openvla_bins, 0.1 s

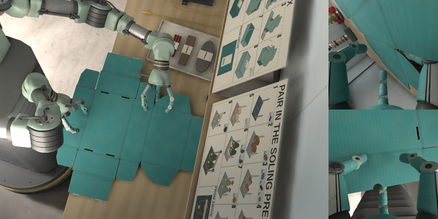R -333 38 1623, 44 49 76, -73 69 -3, 74, tips 0 -45 147, 39 23 147, -39 22 146. L -27 -9 1643, -10 96 24, -2 -25 97, 73, tips 0 44 147, 39 -22 146, -39 -22 146. Base. Camera 1593, 4 -35 -94

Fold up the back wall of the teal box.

122 129 132 128 128 128 131 128 128 128 128 128 128 128 128 128 128 128 128 128 128 128 132 128 128 128 128 128 128 128 128 128 128 128 128
